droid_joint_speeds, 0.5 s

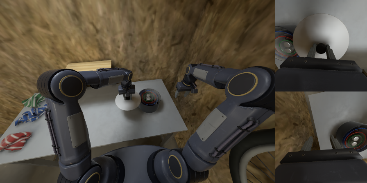R joints -3 19 -20 93 -15 63 -11, 449 -361 212, 0 -1 -100, 0 100 -1, 59. L joints -27 42 -1 86 -20 63 37, 486 28 177, 0 0 -100, 0 100 0, 33. Torso joints 522. Base. Head -5 48. Camera 52 -8 734, 66 -6 -75, -9 -100 0

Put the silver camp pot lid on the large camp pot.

[0.00, 0.00, 0.00, 0.00, 0.00, 0.00, 0.00, 0.46, -0.17, 0.33, 0.03, -0.46, 0.04, 0.18, 0.13, 1.00, 0.000, 0.000, 0.000, 0.000, 0.00, 0.00]
